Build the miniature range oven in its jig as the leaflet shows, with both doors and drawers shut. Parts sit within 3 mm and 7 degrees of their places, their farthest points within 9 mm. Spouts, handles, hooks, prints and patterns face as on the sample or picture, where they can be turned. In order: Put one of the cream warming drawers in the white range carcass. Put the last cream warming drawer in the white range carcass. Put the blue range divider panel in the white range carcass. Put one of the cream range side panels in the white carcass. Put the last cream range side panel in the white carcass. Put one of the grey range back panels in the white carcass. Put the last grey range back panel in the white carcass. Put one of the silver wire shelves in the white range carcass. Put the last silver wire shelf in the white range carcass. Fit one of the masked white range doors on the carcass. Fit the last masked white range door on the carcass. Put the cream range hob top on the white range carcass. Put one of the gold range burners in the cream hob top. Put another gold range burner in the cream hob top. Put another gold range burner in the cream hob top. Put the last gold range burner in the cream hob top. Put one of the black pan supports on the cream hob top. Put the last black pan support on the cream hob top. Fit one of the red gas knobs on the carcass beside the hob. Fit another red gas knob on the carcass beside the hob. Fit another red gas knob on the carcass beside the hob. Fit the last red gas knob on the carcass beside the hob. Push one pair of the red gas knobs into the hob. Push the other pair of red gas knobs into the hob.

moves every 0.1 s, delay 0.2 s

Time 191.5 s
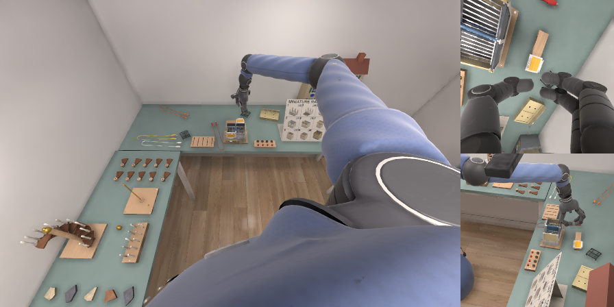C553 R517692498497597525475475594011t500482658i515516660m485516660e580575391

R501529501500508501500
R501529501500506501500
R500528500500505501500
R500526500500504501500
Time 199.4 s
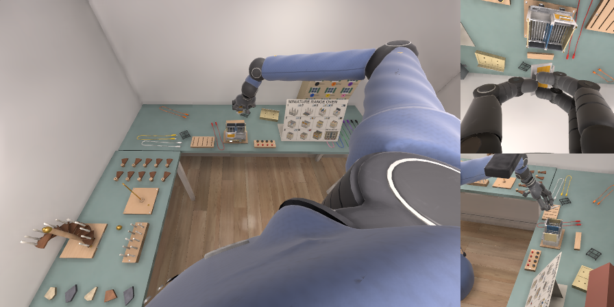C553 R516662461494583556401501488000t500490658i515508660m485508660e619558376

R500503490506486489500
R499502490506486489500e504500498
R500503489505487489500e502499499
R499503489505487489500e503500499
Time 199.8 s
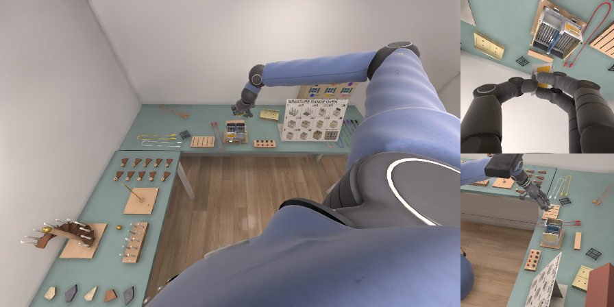C553 R516664457495579561407519467000t500490658i515508660m485508660e621558375

R499503489505486489500
R499503490506486489500
R499504489506487489500
R499505489505487488500
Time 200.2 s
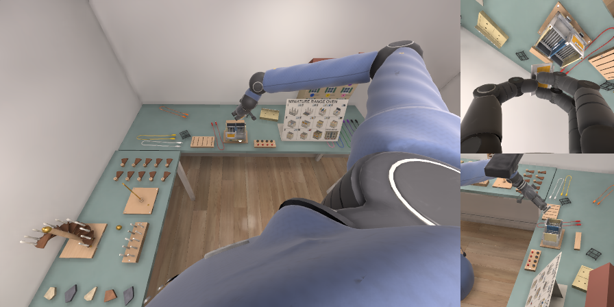C553 R516666454494575566421537452000t500490658i515508660m485508660e622558374

R498507489505488487500
R498507490506488487500
R499508490506488487500
R500508489505489487500e498501501
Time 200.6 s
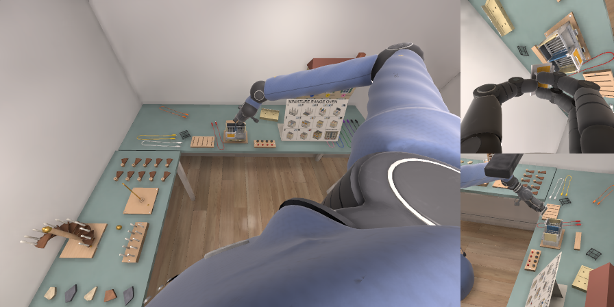C553 R515669450495570571440555442000t500490658i515508660m485508660e621559374

R499509488505489487500e496500502
R499509489506489486500
R499514489506489486500
R498519488505489486500
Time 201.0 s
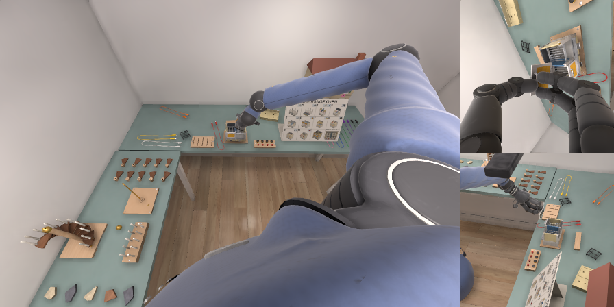C553 R515674446496566575463569438000t500490658i515508660m485508660e620560375

R498527488505490486500
R499535490504491487500e487516506
R499539497503495493500e491526502
R500539504501498498500e489523503
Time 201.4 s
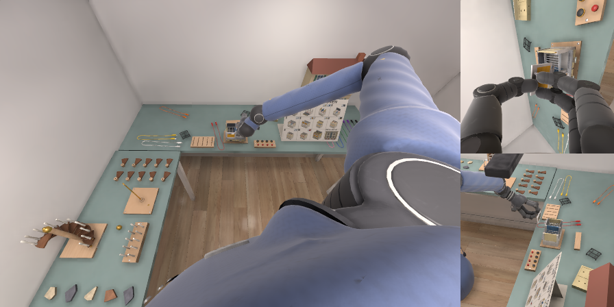C553 R515682442498561579486578439000t500490658i515508660m485508660e616562378

R501532509e487517504
R499524510e489515503
R499517508e496516499
R499512506e499513498
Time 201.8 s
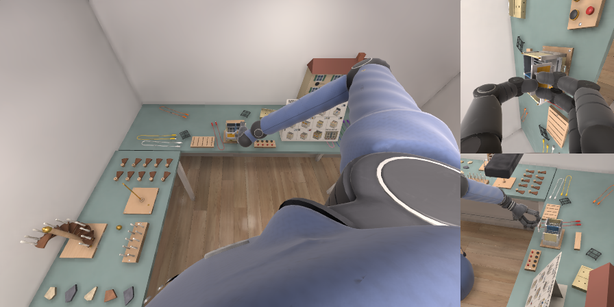C553 R515701445498559580494580441000t500490658i515508660m485508660e610573379

R500507504500499500500
R500503502
R500501500
hold
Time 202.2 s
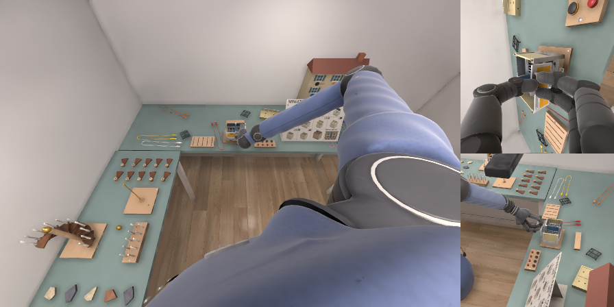C553 R515706448498559580495580441000t500490658i515508660m485508660e609577379

R499499499
hold
hold
hold
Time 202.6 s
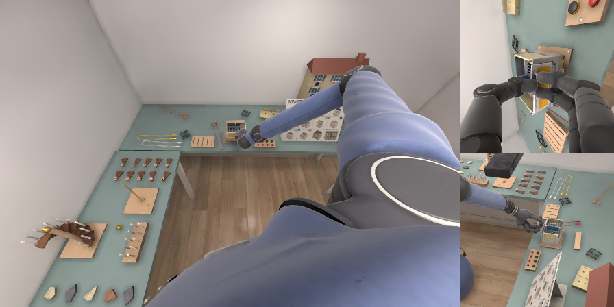C553 R515707448498559580495580441000t500490658i515508660m485508660e609577379

R500500501
R501501503
R500502503i500497498m500496499
R500503502500500499500
R501502501
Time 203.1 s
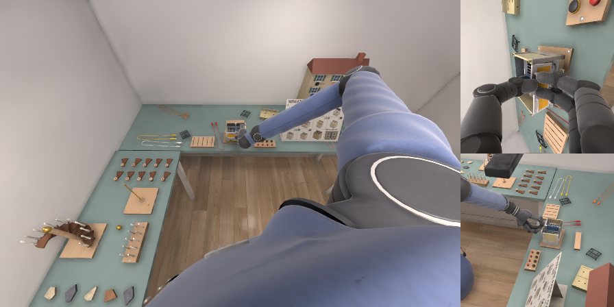C553 R515707449498559580495580441000t500490658i515508660m485508660e609577380

R502501500499500500500
R501500499498500499500
R499500499498501497500
R498500500498501497500
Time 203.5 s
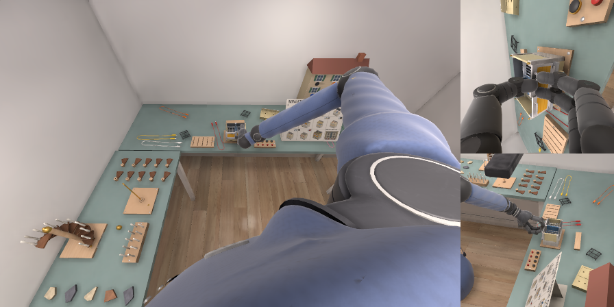C553 R516709450498560580495580440000t500490658i515508660m485507660e608578379

R498499500499500497500
R499499500499500498500
R499499500
hold
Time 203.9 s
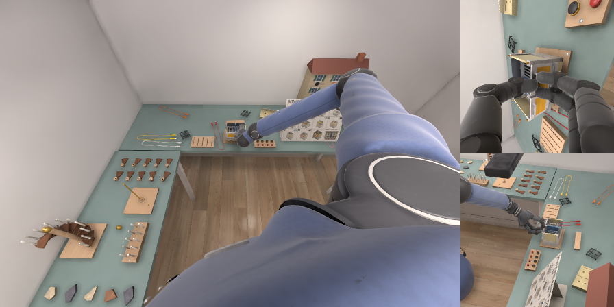C553 R515710450501562578498578438000t500490658i515508660m485507660e607579380

R499499500500500499500
hold
hold
hold
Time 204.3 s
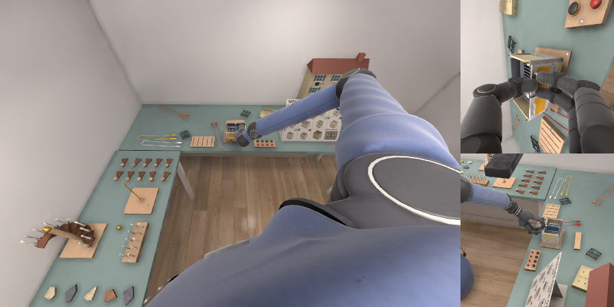C553 R515710450501563578499578437000t500490658i515508660m485507660e607580380

R500498500t500502498i500498499m500498499
R500497500t500500501i500501500m500499500
Rt500498500i500502500m500501500
R499497499t500497500i500503500m500503500
Rt500495500i500504500m500504500
Ri500504500m500504500
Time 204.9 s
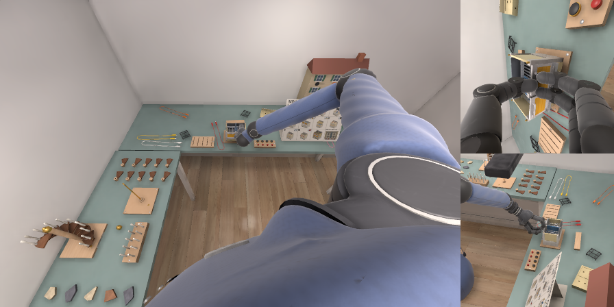C553 R515709450501563578499578437000t500488658i515510660m485509660e607579380

R500496495i500504500m500505500
R500494492
R500493491m500502500
R499494492
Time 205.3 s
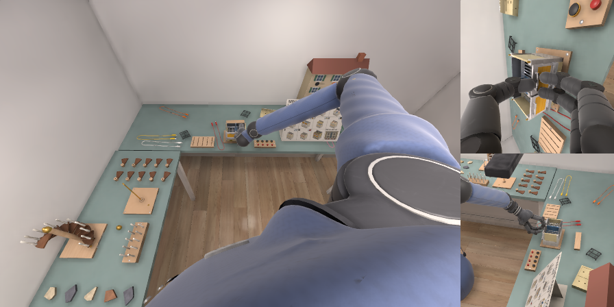C553 R515709449501563578499578437007t500484658i515514660m485513660e608579379

R499495494
R500497495
R500498497
R499498498
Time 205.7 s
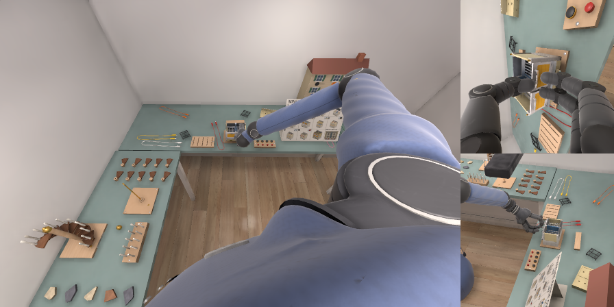C553 R515707447501563578499578437008t500484658i515515660m485515660e609579379

hold
hold
hold
R502494498499500502500t500492500i500508500m500508500
R503489497498500503500t500483502i500516500m500517500
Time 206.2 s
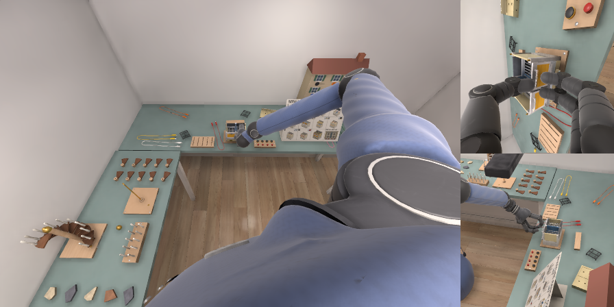C553 R515707447501563578499578437008t500484658i515515660m485515660e609579379

R505486498497500504500t500479504i500523507m500523507
R506486499496501505500t500480512i500525517m500525517
R507486501495501506500t500473516i500527516m500527516
R507486502495500506500t500472512i500521508m500521508
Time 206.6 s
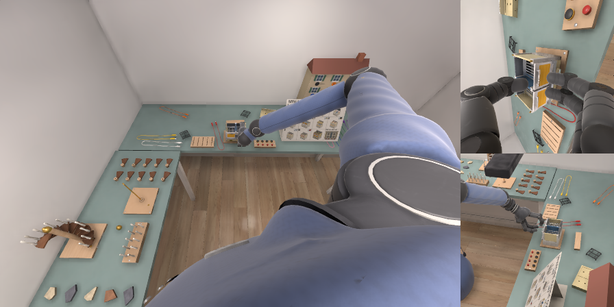C553 R516704446499565576496576435037t500469660i515529662m485529662e614577377

R507486503495501506500t500471505i500522502m500523502
R508486504495501506500t500473501i500528501m500522501
R507486504495501505500t500474500i500531501m500525501e512489494
R508486504495502505500t500484501i500520501m500522500
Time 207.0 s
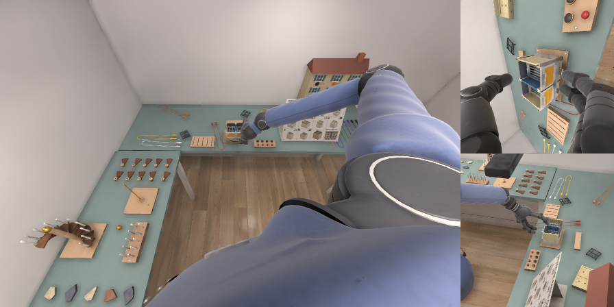C553 R519699447494570571489570430101t500436676i515559677m485560678e621573373

R507487504494502505500i500510499
R508487505494502505500t500496500
R508487505494503505500
R507487505494503505500t500498499
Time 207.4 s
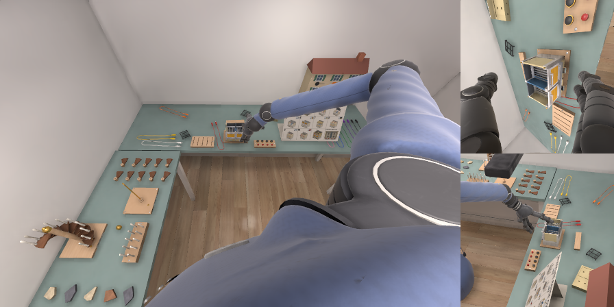C553 R523693450489576565480562424152t500410678i515590678m485590678e628567369

R507487505494504504500
R507487505494504504500
R507488505494504504500
R507488506494505504500
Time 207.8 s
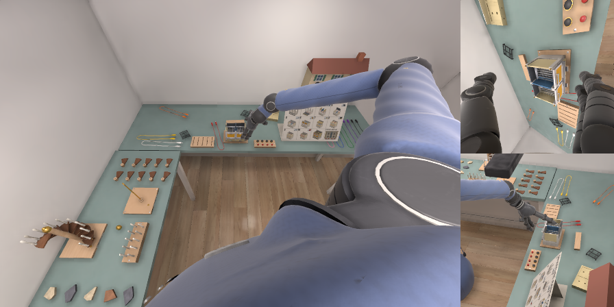C553 R526688452487580559473555421152t500408677i515591678m485590678e630565367

R508488506494505503500
R508487506494505503500
R507487505494506503500
R507488505494507503500
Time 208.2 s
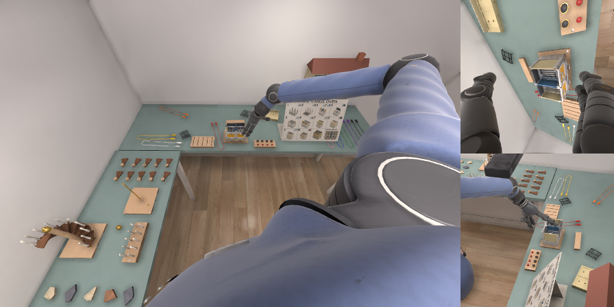C553 R530684455485584552464544418152t500408676i515591678m485590678e632562366

R507488506494507503500
R507488506494507503500
R507488506494508502500
R507488505494508502500e494494505
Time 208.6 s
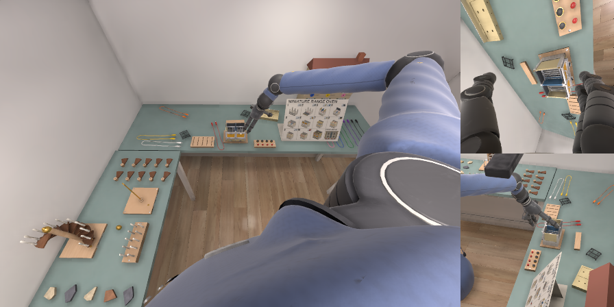C553 R533679458486588545453534419152t500408676i515591678m485590678e632560366

R507488506494509502500
R508488506494510502500
R507489505494510501500
R507488506495510501500
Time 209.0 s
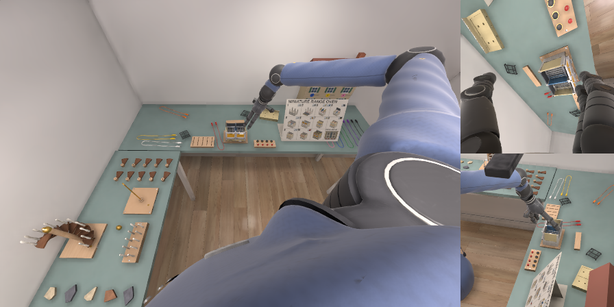C553 R537675461488591539442525423152t500408676i515591678m485590678e631558367

R507488506495510501500
R508488506494511501500
R507488506494512501500
R506488506494512501500
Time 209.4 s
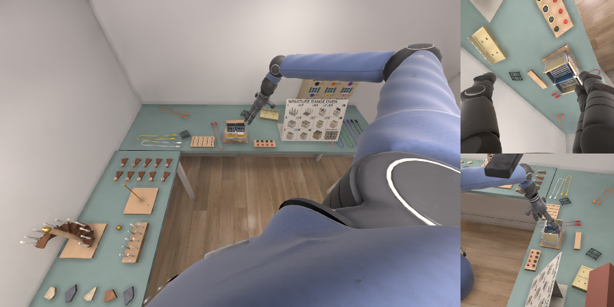C553 R540671463491594532430517431152t500408676i515591678m485590678e628557369

R507489507495513501500
R507489506495513501500
R507488506495513501500
R507488506494514500500
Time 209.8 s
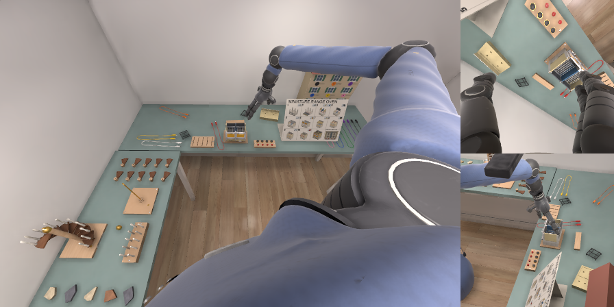C553 R544667466493596526419510442152t500408676i515591678m485590678e625556371

R508489506494514500500e484496511
R507489506495514500500
R507488506495515500500
R508489507495515500500
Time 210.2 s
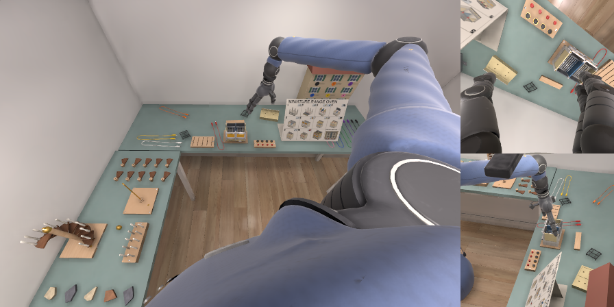C553 R547663469497598519409504460152t500408676i515591678m485590678e621555375

R508490507495515500500
R508490506495516500500e482493511
R508489506494516500500e479487512
R507489507495516500500e479487512
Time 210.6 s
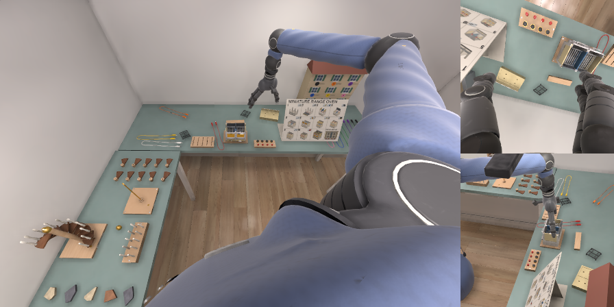C553 R551659473499599511401501484152t500408676i515591678m485590678e615552379

R507491506495516500500e479490511
R507492506496515500500
R505494504497511499500e482493509
R504496502498507499500e485491507
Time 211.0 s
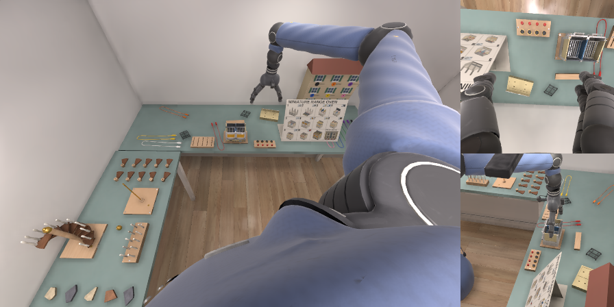C553 R554656476500600503400500506152t500408676i515591678m485590678e609548381

R501496500
hold
hold
hold
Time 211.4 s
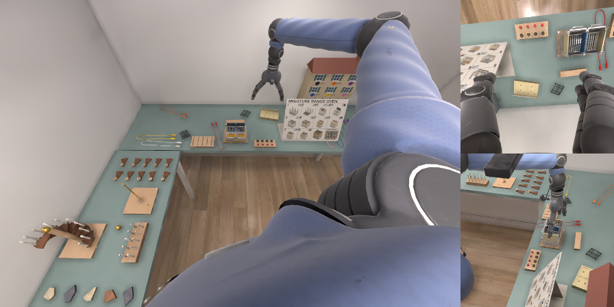C553 R556654477500600500402500518152t500408676i515591678m485590678e606543383

hold
hold
B502499499
B508496498
B517491496
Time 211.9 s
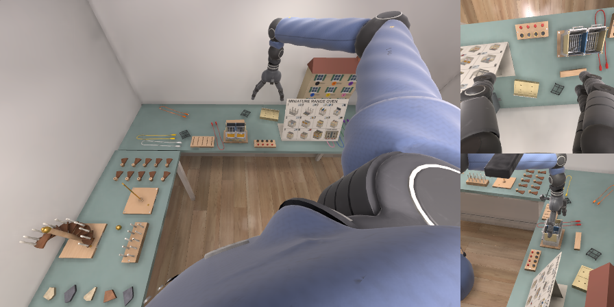C553 R556654478501600500402501517152t500408676i515591678m485590678e606543384

B525486493
B532482491
B538478490
B541476489
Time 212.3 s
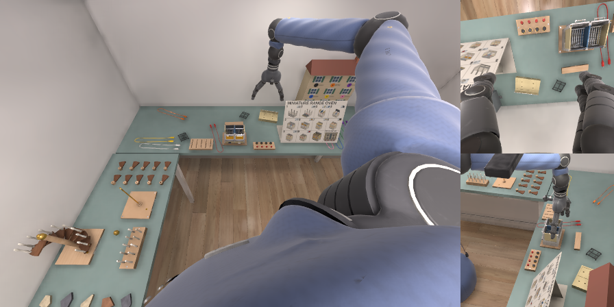C553 R556654479501600500402501517152t500408676i515591678m485590678e605544386

B543475489
B543475489
B541477489
B536479490
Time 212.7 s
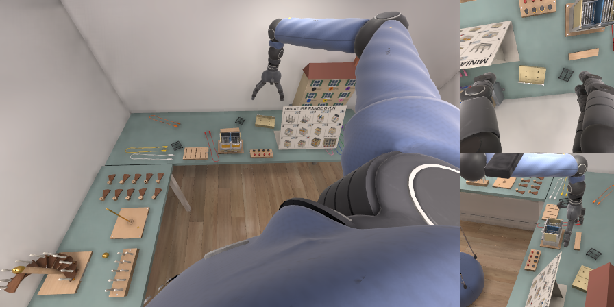C553 R556654478501600500402501517152t500408676i515591678m485590678e606543385

B531482492
B524487494
B516491495
hold
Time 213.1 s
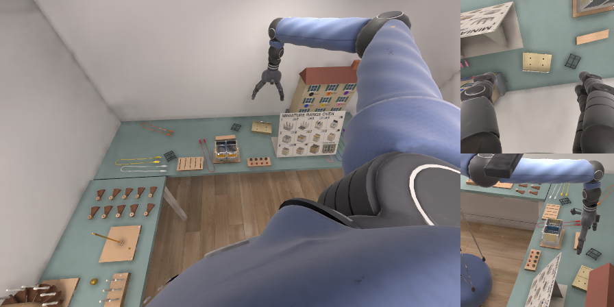C553 R556654477501600500402501517152t500408676i515591678m485590678e606543382

hold
hold
hold
hold
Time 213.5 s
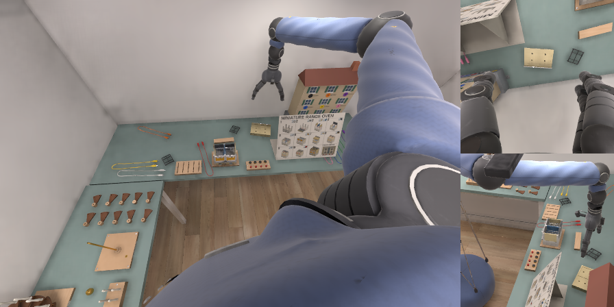C553 R556653477501600500402501517152t500408676i515591678m485590678e606543382

hold
hold
hold
hold
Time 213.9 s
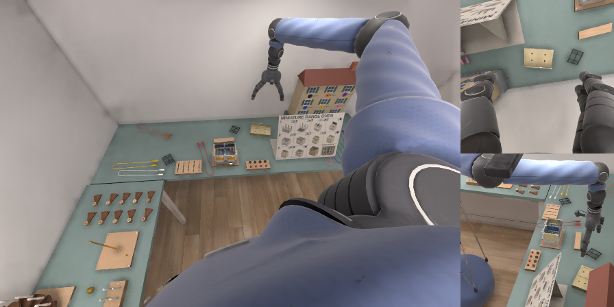C553 R556654478501600500402501517152t500408676i515591678m485590678e605543384

hold
R499503498500502500500t500504500i500496500m500497500
R499511499500505500500t500512500i500487500m500488500e492503504
R500518499500509500500t500512500i500487500e490504505
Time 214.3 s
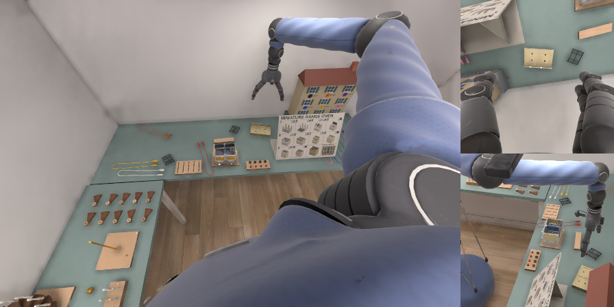C553 R556654477501600500402501518152t500408677i515591678m485590678e605544384

R499520499501513500500t500510500i500488500m500490500e492508504
R500522498501515500500t500507500i500488500m500490500
R500522498501517500500t500506500i500490500m500489500
R499520498501518500500t500506500i500495500m500491500
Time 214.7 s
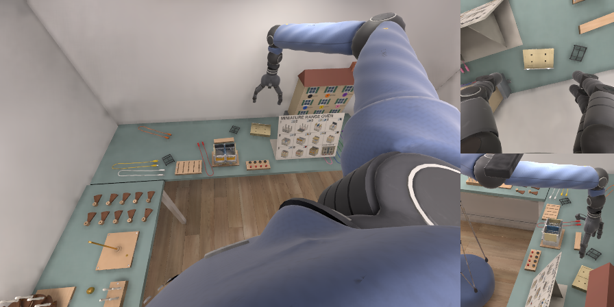C553 R556663478501600500406501533131t500422677i515575678m485576679e604546384

R499519498501517501500t500507500i500497500m500496500
R499519498500517501500t500497500i500498500m500500499
R500519498500517500500t500500501i500494500m500497500
R499518498501517500500t500503499i500499500m500499500
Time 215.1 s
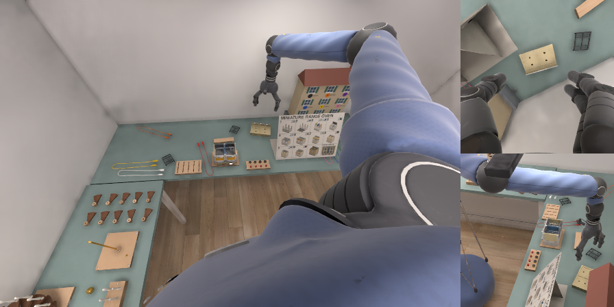C553 R556672478500600500418500557114t500430677i515567678m485567678e603552385

R500518498501518500500t500502499
R500518499501518500500t500504499i500499500m500497500
R499518498501517500500i500501500m500500499e490514504
R500518498501517501500m500501500e492512503
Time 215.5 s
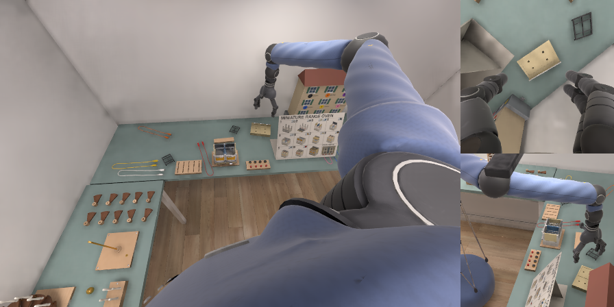C553 R556680478500600500433500574112t500431677i515564678m485566678e602557385

R500517499501518501500m500501500e491517504
R500518498500518500500e489518502
R499519498500517500500
R499518499501517500500
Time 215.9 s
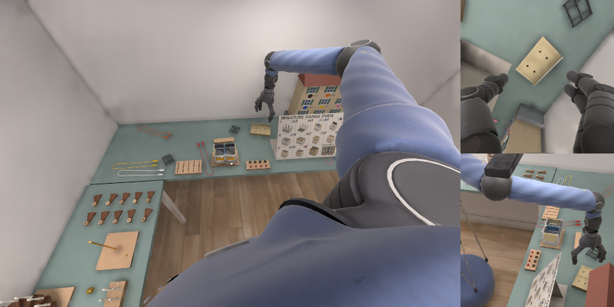C553 R556690478500600500459500591110t500433676i515565678m485566678e599563386

R499519498501517500500
R500519498501517501500
R500519498501517501500
R500519498500516500500
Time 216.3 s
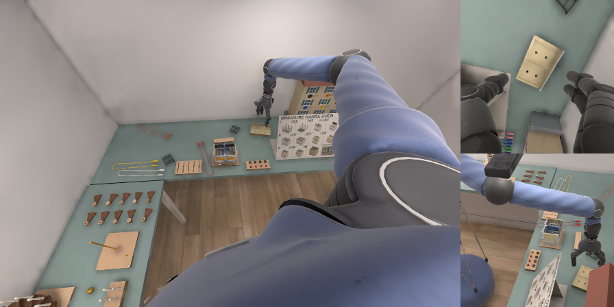C553 R556699478500600500481500598110t500433676i515565678m485566678e597568386

R499518498500514500500
R498515499501511500500
R500513498501509500500
R500510498501506500500
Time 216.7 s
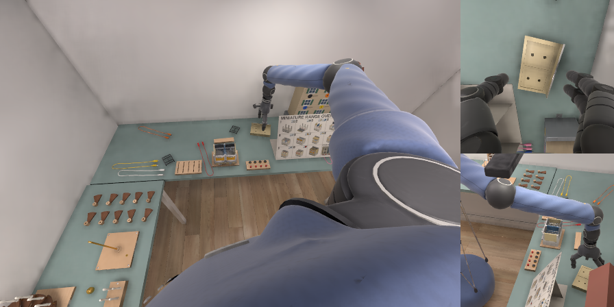C553 R556708478499600500505500600110t500433676i515565678m485566678e595575386

R500509498500505500500
R500506499500503500500
R499503499501502500500
R499501498
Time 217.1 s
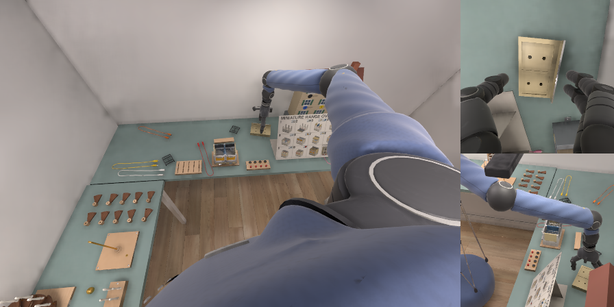C553 R556714478499600500517500599110t500433676i515565678m485566678e592580386

hold
R500498498500500500500
hold
hold
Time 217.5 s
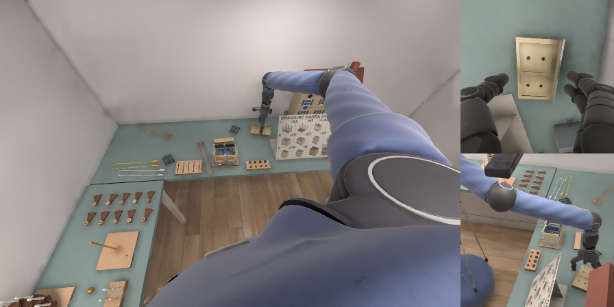C553 R556715478499600501518500598110t500433676i515565678m485566678e593580386

R499504499
R499510499499500500500e481509504
R499514499
R499515500
R500516498
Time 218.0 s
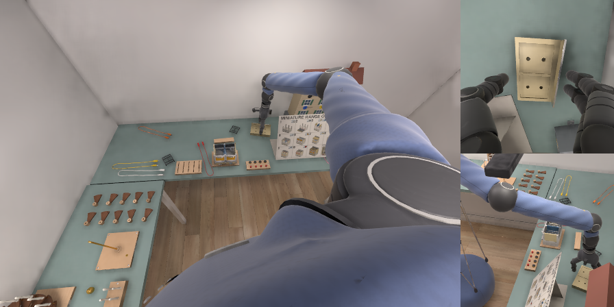C553 R556719478499600499518501598110t500433676i515565678m485566678e589582387

R500513498t500505500i500496500m500496500
R501507498t500506500i500495500m500495500
R499503497i500495500m500495500
R499500498i500495500m500495500
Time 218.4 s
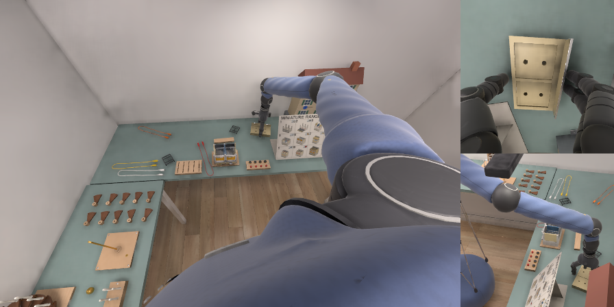C553 R556726479499600499518501598106t500435676i515563678m485564678e586586386

Ri500495500m500495500
Rt500502500i500495500m500495500
Rt500503500i500495500m500495500
Rt500499500i500499500m500499500
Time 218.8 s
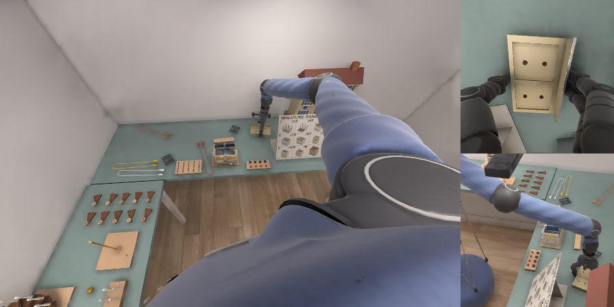C553 R556727479499600499518501598097t500438676i515558678m485558678e586587387

Rt500504500i500497500m500497500
Rt500510500i500493500m500493500
Rt500514500i500491500m500491500
Ri500491500m500491500
Rt500514500i500489500m500489500
R500495498
R500492498
R500491498
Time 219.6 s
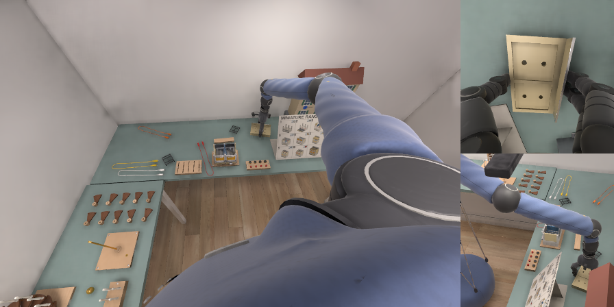C553 R556726479499600499518501598093t500440677i515556678m485556678e586586386

R499493498
R500495498
hold
R500497498
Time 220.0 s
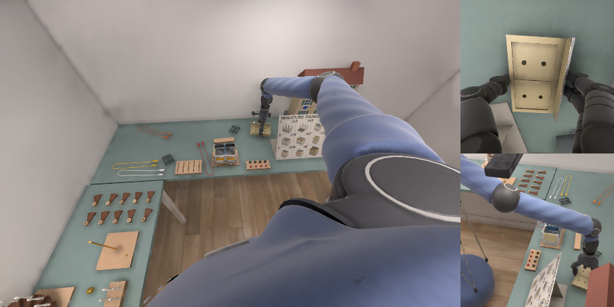C553 R556724479499600500518501598093t500440677i515555678m485556678e587585386

hold
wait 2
R497492495500499500500
R493486491
R485478484500499500500
